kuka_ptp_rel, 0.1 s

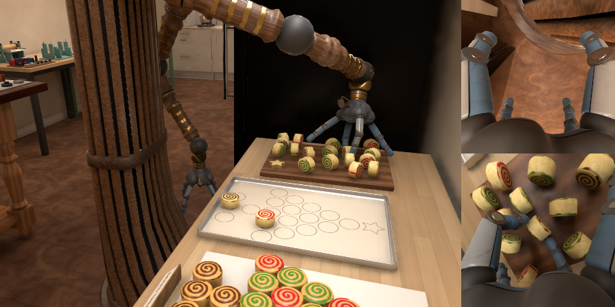R joints -9 70 -100 47 72 -95 -40, 696 46 932, -9 -45 -89, -19 88 -43, 58, tips 0 -39 179, 146 0 158, 0 38 179, -144 0 160. L joints -32 -43 5 84 6 -41 86, 65 299 524, -1 0 -100, -47 -88 0, 195, tips 0 110 179, 110 0 179, 0 -110 179, -110 0 179. Torso joints 522. Base. Camera 540 -1284 1442, -19 91 -38, 98 20 0

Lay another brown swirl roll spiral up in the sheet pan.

R: PTP_REL {A1 0.00, A2 -0.05, A3 -0.01, A4 -0.08, A5 -0.04, A6 0.06, A7 -0.06}
R: GRIP(57.5)
